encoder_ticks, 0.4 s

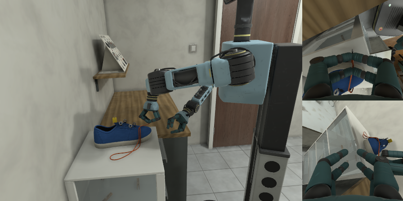R joints 26 55 -81 111 26 8 45, 356 -16 9, 36 88 -31, 63 2 78, 19, tips 19 -18 131, 19 18 131, -19 18 131, -19 -18 131. L joints 78 1 -102 68 -105 88 -107, 483 11 33, 5 28 -96, -100 -3 -7, 0, tips 19 5 109, 19 -7 110, -19 -5 108, -19 5 108. Torso joints 784. Base. Camera 112 880 500, 36 -88 -33, -93 -36 -5
2339,2671,1122,3308,2342,2137,2558,19,19,-18,131,19,18,131,-19,18,131,-19,-18,131,2937,2060,889,2819,848,3054,826,0,19,5,109,19,-7,110,-19,-5,108,-19,5,108,784,0,0,2048

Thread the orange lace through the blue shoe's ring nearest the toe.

2338,2670,1122,3308,2343,2137,2558,19,19,-17,131,19,17,132,-19,17,132,-19,-17,132,2900,2109,898,2848,855,2963,697,0,19,-2,104,19,4,101,-19,5,100,-19,-4,101,785,0,0,2048
